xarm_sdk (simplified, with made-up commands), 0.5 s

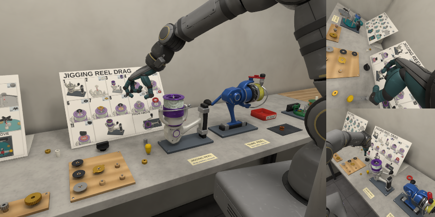R 443 328 203, -3 3 -100, 56 83 0, 25, tips 13 14 91, 13 65 92, 5 36 62. Base. Camera -198 400 390, 92 -22 -33, -23 -97 -1
arm.set_servo_cartesian([443.4, 328.2, 202.6, 179.9, -2.4, 146.0])
arm.set_gripper_position(259)
arm.move_thumb(12.9, 13.6, 90.9)
arm.move_index(13.2, 65.0, 91.7)
arm.move_middle(5.3, 36.4, 62.2)
base.move(0.0, 0.0, 0.0)

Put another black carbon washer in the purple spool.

arm.set_servo_cartesian([422.4, 447.7, 124.2, 179.8, -1.5, 143.3])
arm.set_gripper_position(258)
arm.move_thumb(12.8, 13.4, 90.9)
arm.move_index(12.9, 65.1, 91.7)
arm.move_middle(5.4, 36.5, 62.3)
base.move(-0.1, 0.0, 0.0)
